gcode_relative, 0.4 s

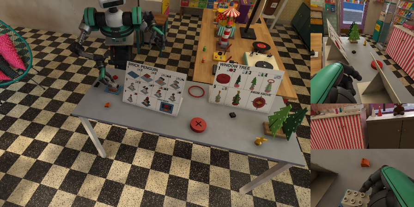R 659 -1 59, 26 64 -72, 93 -37 1, 14, tips 15 26 124, 15 65 125, 7 43 67, -10 40 61, -19 36 57. L 607 346 337, 67 -24 -70, -35 -94 -1, 53, tips 15 -1 124, 15 -93 125, 6 -43 74, -9 -40 66, -22 -39 60. Base. Camera 1633 281 929, -65 4 -75, 5 100 1

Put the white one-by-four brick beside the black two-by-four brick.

T1 G91 G1 X-0.3 Y-0.7 Z-3.1 A0.3 B0.5 C0.0 S0.0
T2 G91 G1 X0.0 Y0.0 Z0.0 A0.0 B0.0 C0.0 S53.2
